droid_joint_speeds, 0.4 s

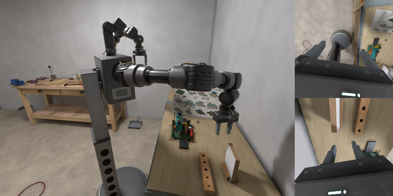R joints 103 67 -117 85 -75 7 40, 470 -572 207, 0 1 -100, -93 38 0, 48. L joints 149 41 -112 133 -73 44 -145, 359 260 489, 1 0 -100, 57 -82 0, 110. Torso joints 885. Base. Camera -157 -1001 691, 38 85 -37, 90 -43 -5

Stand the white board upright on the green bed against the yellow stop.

[0.04, 0.14, -0.11, -0.45, 0.01, 0.09, -0.08, 0.56, -0.01, 0.00, 0.00, 0.01, 0.01, -0.01, 0.01, 0.00, 0.003, 0.000, 0.000, 0.000]
